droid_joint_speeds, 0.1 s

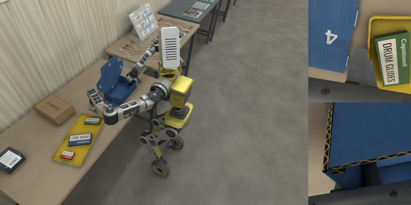R joints 98 29 -112 115 -120 69 -87, 454 -74 24, 45 4 -89, -5 100 1, 13. L joints 106 67 -113 99 -82 80 -147, 434 351 52, 0 -5 -100, -4 100 -5, 0. Torso joints 319. Base. Camera -373 1042 1199, 31 -62 -72, -88 -47 3

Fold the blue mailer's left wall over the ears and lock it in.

[0.00, 0.00, 0.00, 0.01, 0.00, 0.00, 0.01, 0.88, -0.29, -0.18, -0.11, -0.03, -0.28, -0.24, 0.19, 1.00, 0.001, 0.000, 0.000, 0.00]
